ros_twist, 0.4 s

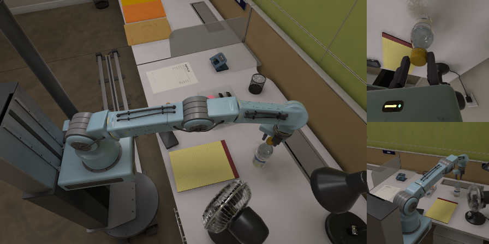R 772 -80 212, -1 1 -100, 70 -71 -1, 37. Base. Camera 362 -474 1000, 6 58 -81, 99 -14 -3

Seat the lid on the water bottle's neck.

twist: {linear: {x: 0.000, y: -0.001, z: 0.003}, angular: {x: 0.00, y: 0.00, z: 0.00}}
gripper: {position: 0.046}
cmd_vel: {linear: {x: 0.000, y: 0.000}, angular: {z: 0.000}}
